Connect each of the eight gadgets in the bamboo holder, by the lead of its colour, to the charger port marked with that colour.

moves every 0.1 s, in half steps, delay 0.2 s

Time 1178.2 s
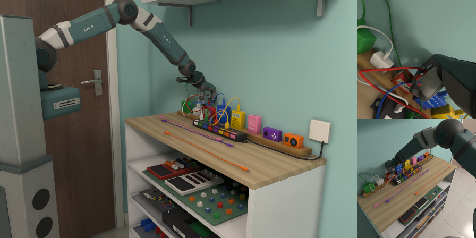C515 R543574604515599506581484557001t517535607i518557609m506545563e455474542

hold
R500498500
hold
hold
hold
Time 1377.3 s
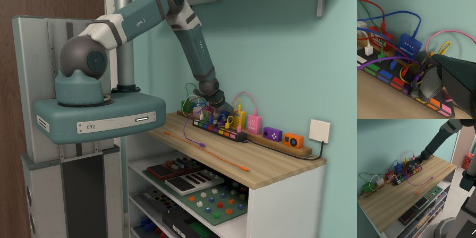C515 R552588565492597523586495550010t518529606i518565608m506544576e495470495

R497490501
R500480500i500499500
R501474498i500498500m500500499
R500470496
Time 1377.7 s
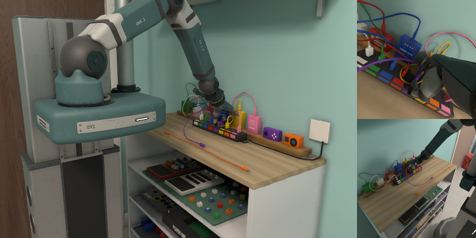C515 R551586565493597523586495550010t518530606i517566608m506544577e494469495

R502464494m501500498
R499460490
R492456483498500499500
R486456474
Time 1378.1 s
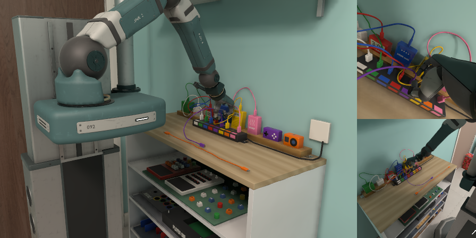C515 R552579563493597523587495550009t518530606i518564608m506544575e492464492

R481466459
R481478445497502498500
R487490432497502498500
R494498432495502497500
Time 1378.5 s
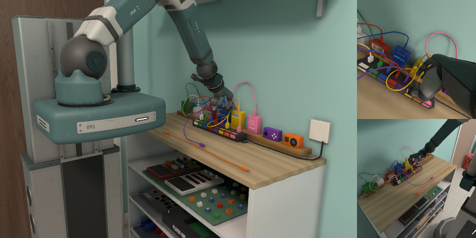C515 R548572555494597522587494550009t518530606i518564608m507544575e488455486

R498502458
R500502486
hold
hold
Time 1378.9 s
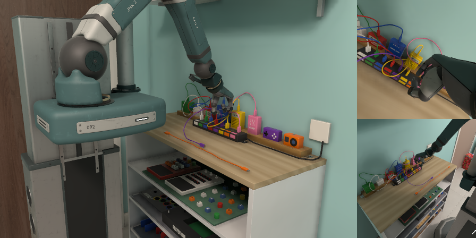C515 R547571546496598520587494549009t518530606i518564608m507544575e488452482

hold
R474506467496498500500
R450514434491494499500
R442518420489494498500
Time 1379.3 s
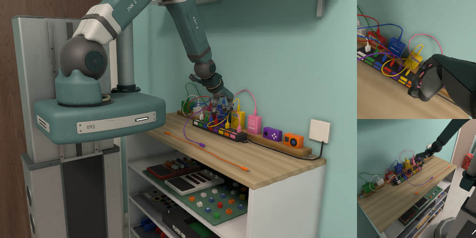C515 R545572543495598518587495549009t518530606i518564608m507544575e487451481

R447524423489494498500
R458534432491496499500
R467540436490498501500
R472544437490498501500
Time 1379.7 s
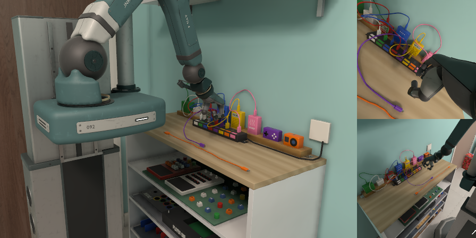C515 R534577527497599512585497553009t518530606i518564608m507544575e485447477

R476542444493498500500
R487526465496500500500
R496510488
hold
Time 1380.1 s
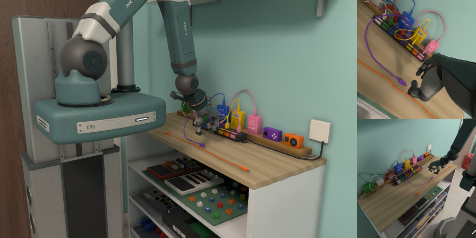C515 R529585515496600506584500554009t518530606i518564608m507544575e489449477

R500500500
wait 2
R494516513498494499500t500499500
R487532525497488498500
R488538526497488498500
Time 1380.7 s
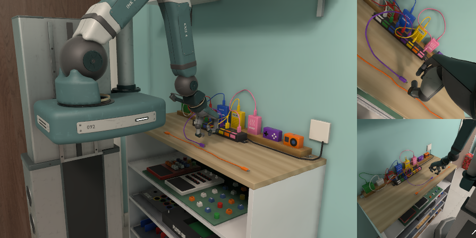C515 R529586515496600506584500555009t518530606i518564608m507544575e489450478

R490534520498492499500
R492524512
R495516504500498500500
R498512499
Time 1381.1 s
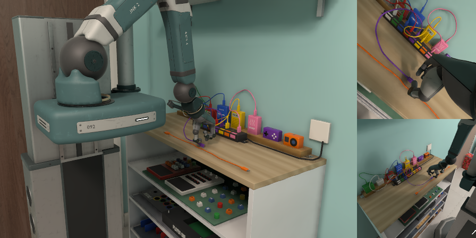C515 R527593520497600504579500561009t518530606i518564608m507544575e492456483

R500510500
R500506500
R500502500
hold
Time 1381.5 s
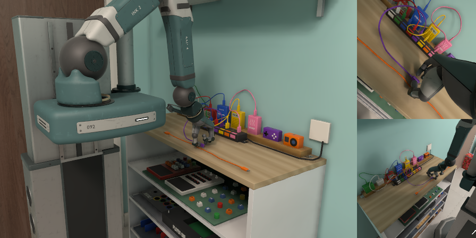C515 R527596520497600504579500561009t518530606i518564608m507544575e493458485

hold
Rt500505500i501495500m499500500
hold
Ri501495500
Ri500495500
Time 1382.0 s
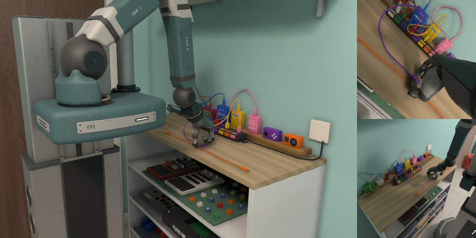C515 R527596520497600504579500561005t518533606i518561608m506544575e493458485

Rt500501500i500495500
Rt500497500i500495500
Rt500496500i501495500
Rt500499500i500499499
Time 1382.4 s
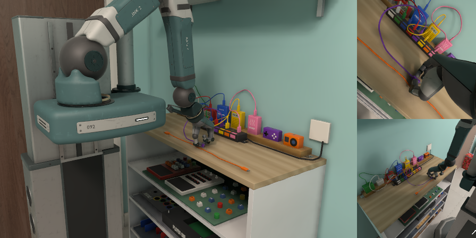C515 R527596520497600504579500561000t518534606i519556608m506544574e493458485

Rt500504499i500497498m500500498
Rt501508497i501496496m500500497
Rt500501500i500500501m501500500
Rt500501499i500498499m500500501
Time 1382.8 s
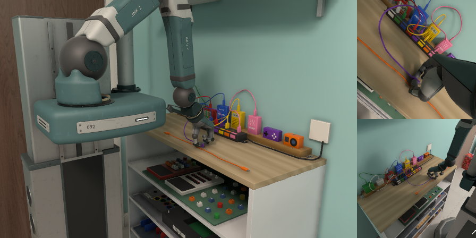C515 R527596520497600504579500561000t518535606i519553607m506544573e493458485

Rt500503498i500496498m500500498
Rt500506497i501493496
Rm500500497
R500496500t501506498i502493497m500500497
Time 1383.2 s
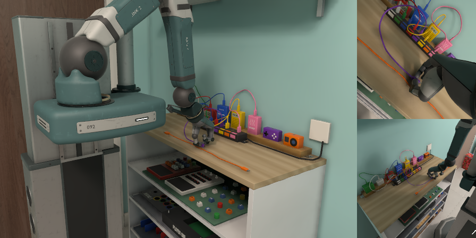C515 R527596520497600504579500561000t518535606i519553607m506544571e493458485

R500490500m500500497
R500484500i501493496m500500497
R498482499t501507497i500493496m500500497
R498482499
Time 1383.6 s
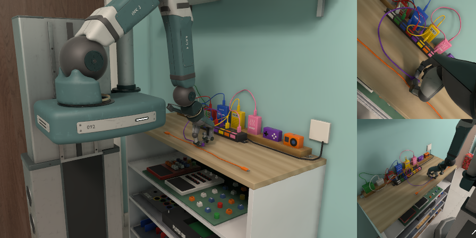C515 R527594520497600504579500561000t518535606i521552608m506544568e492456484

R500484500m500500497
R500486500
hold
Rm500501498
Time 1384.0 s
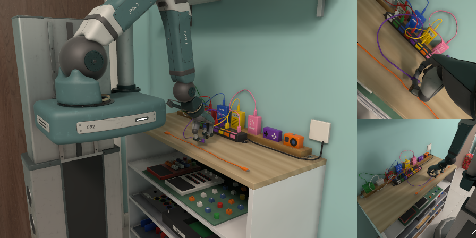C515 R527591520497600504579500561000t518535606i521552608m506544565e490453482

hold
hold
hold
hold
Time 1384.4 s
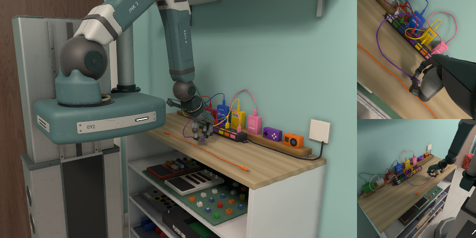C515 R527591520497600504579500561000t518535606i521552608m506545563e490453482

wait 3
R520480480498504499500
R539462461498506496500
R549458453496508495500
R555466452495508497500
